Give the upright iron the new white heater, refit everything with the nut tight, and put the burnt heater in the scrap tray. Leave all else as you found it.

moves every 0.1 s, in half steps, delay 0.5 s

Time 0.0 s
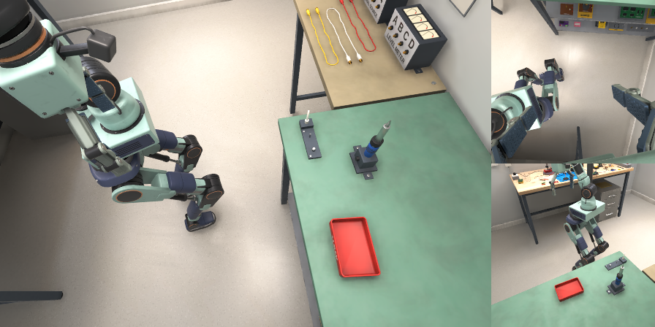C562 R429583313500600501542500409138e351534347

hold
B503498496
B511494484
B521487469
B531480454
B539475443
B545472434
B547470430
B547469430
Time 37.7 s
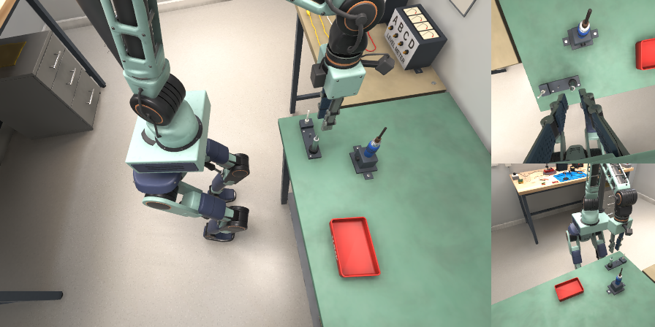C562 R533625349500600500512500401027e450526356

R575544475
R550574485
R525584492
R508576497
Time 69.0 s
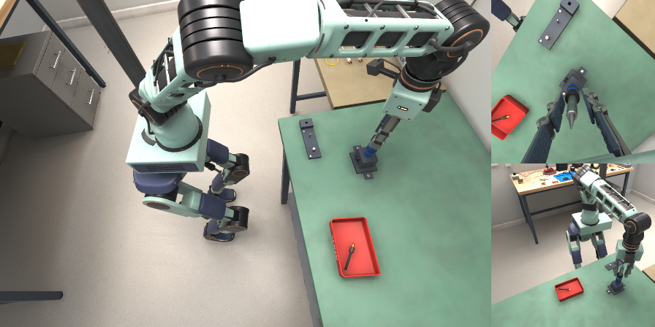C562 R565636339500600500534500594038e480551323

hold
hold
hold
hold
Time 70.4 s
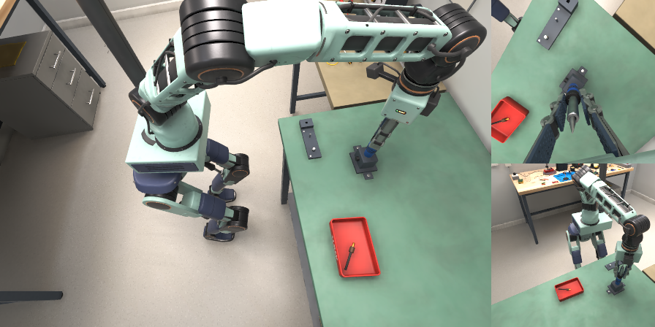C562 R565637339499600500571500570027e481549327

R499500504498622500500e500492526
R499500504500620498500
R499500504500620498500
R499500504498620500500
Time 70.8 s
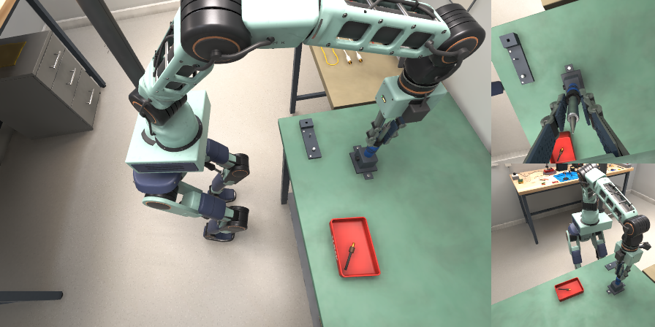C562 R565637339500600500599500489027e481546334

R499500504498620500500
R499500504498622500500
R499500504498622500500
R499500504498620500500
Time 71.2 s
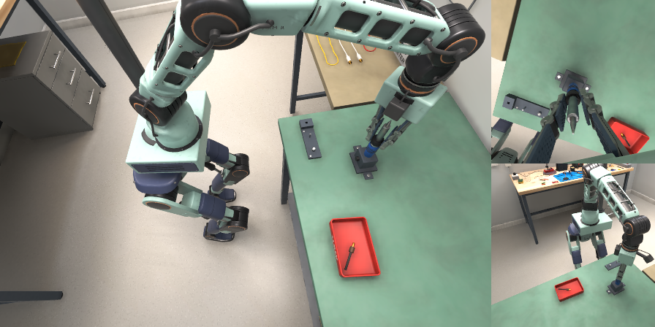C562 R565637339500600501553500415027e481544339

R499500504498620500500
R499500504498620500500
R499500504498622500500e503498520
R499500504500622500500
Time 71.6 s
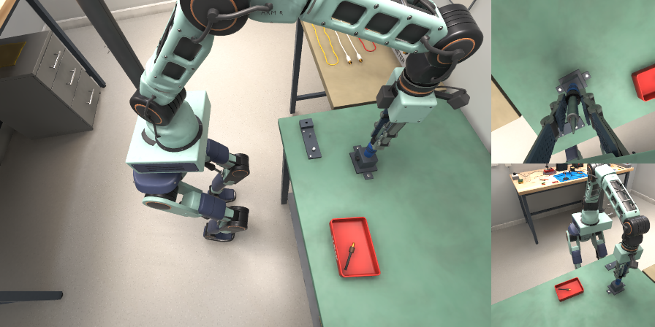C562 R565637339500600501466501406027e481543345

R499500504500620500500
R499500504500620500500
R499498504500620500500
R499498504500620500500
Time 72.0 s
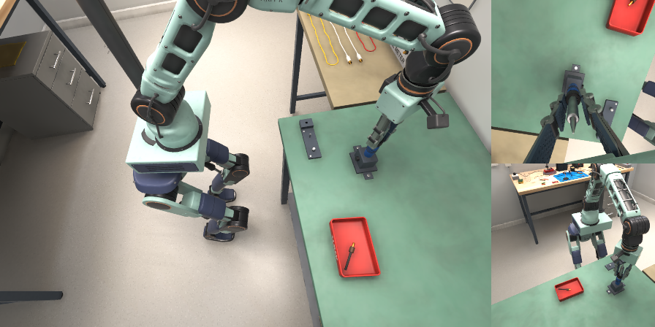C562 R565638339500600500410500457027e482543349

R499498504500620500500
R499498504498614500500
R499498504498588500500
R499498504498558500500
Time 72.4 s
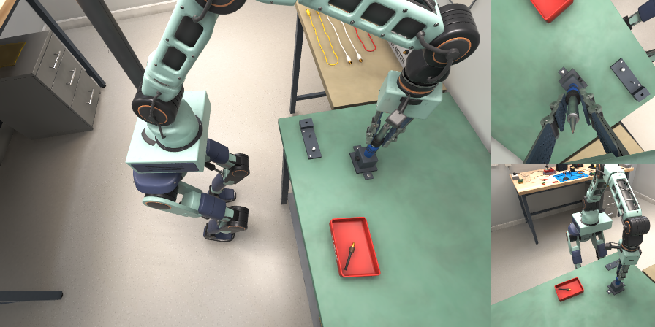C562 R565638339500600500410500544027e483543354

R499498504498544500500
R499500504498540500500e503504522
R499500504498540500500e512514555
R499500504498538500510e520524580
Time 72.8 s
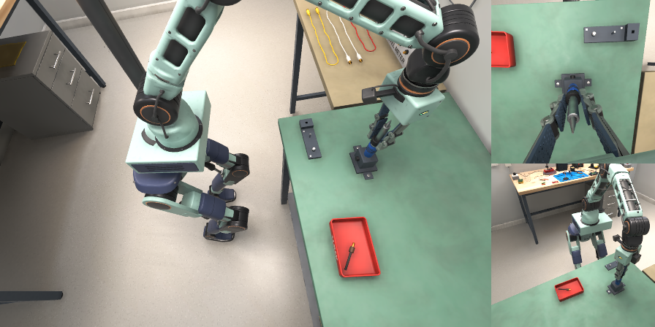C562 R565638339500600501485499599027e484543360

R499498504498522500500e515520560
R500496502498508500500
hold
R500500500500492500500
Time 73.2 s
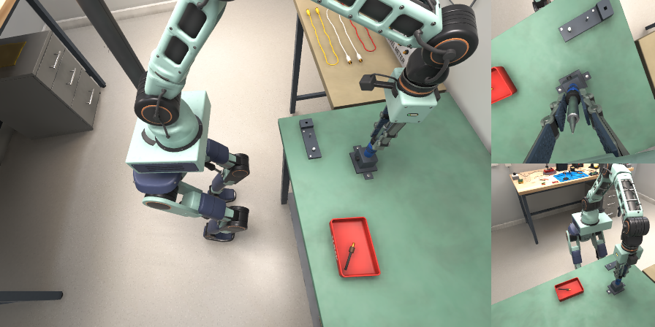C562 R565638339500600501515499599027e485544362

R500502502500450500500
R500500500500404500500
R500500498500384500500
R500500498500380500500
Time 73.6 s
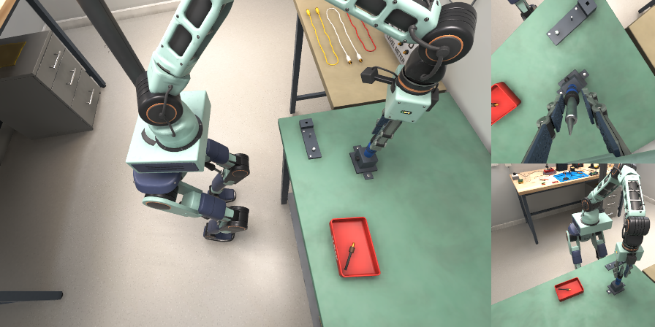C562 R565637339500600500532500595037e487547373

R500500500500380502500
R500498500502380502500
R500500500502380502500
R500500498502382500500
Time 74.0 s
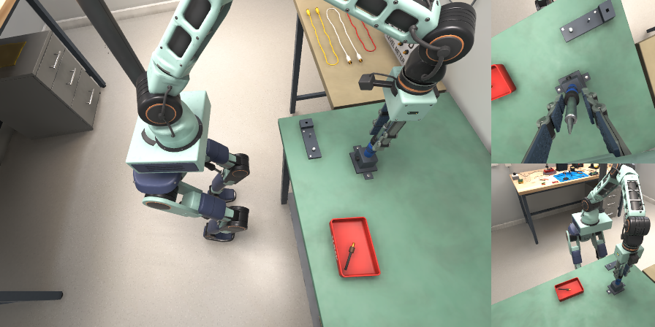C562 R565638340500600500497500600037e487546371

R500500500500380500500
R500500500500380500500
R500500500500382502500
R500500500502382502500
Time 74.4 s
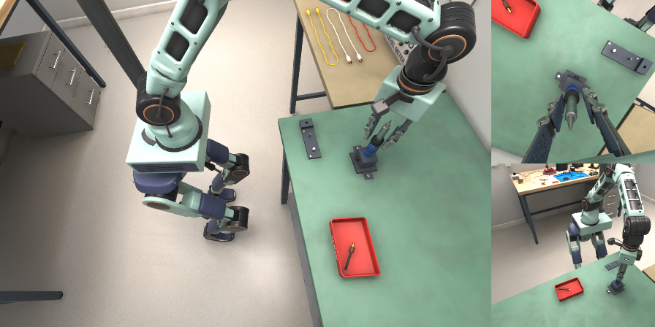C562 R565637339499600500413499550037e485544364

R500500500502382500500
R500500500502380500500
R500500500500380502500
R500502500500380500500
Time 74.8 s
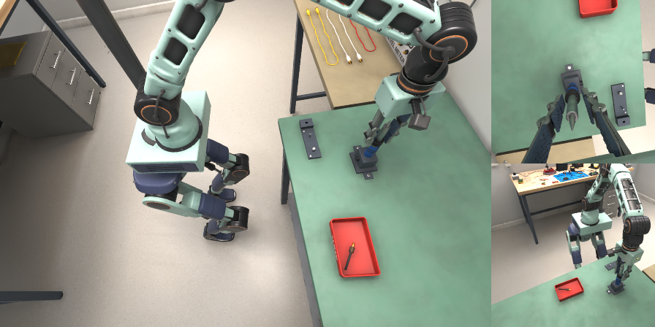C562 R565637340500600500404500474037e484543360

R500502500500382500500
R500500500500382500500
R502500500500380502500
R500500500500380502500
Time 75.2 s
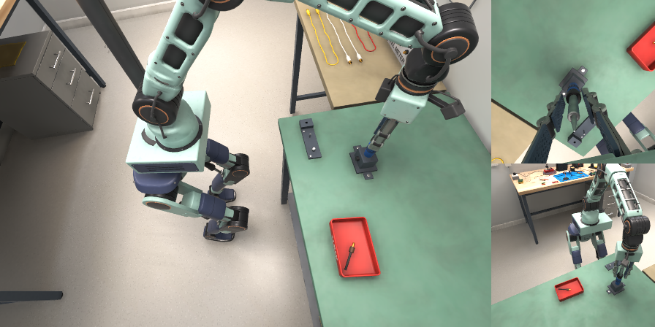C562 R565637339500600500471500404037e483543353

R500500500502380502500
R498500500502382500500
R500500500502380500500
R500500500500382500500
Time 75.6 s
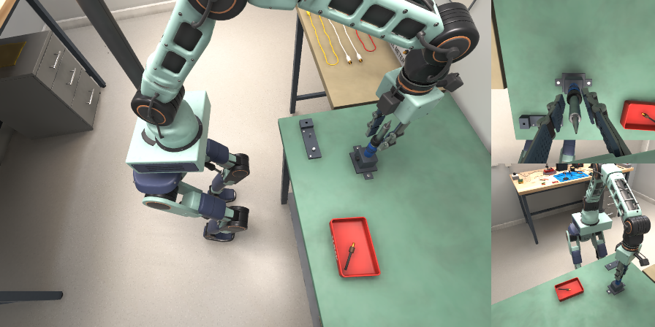C562 R565638340500600500557500418037e482543348

R502502500500382500500
R500500500500380500500
R500500500500380500500
R500500500500390502500
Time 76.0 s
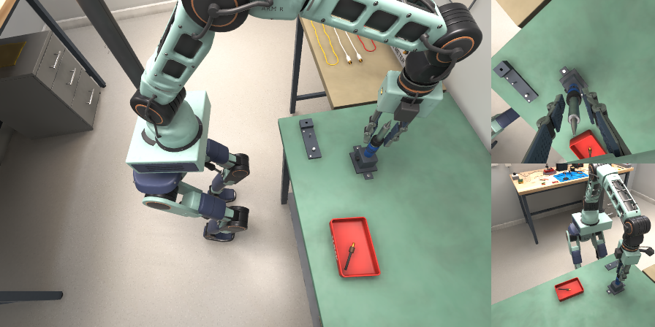C562 R565638339500600500600500494037e481544342

R500500500500430502500
R500500500502474500500
hold
hold
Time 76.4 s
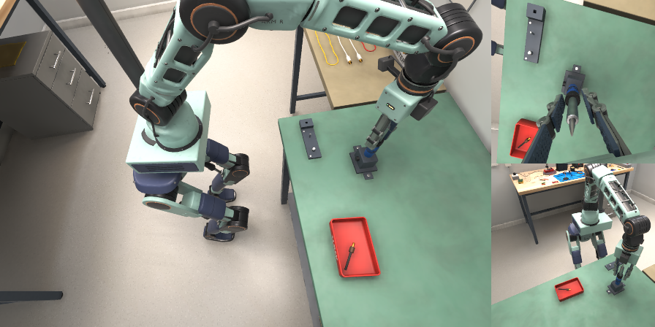C562 R565637339500600500575500566037e481544338

R500500500500500500478
hold
hold
hold
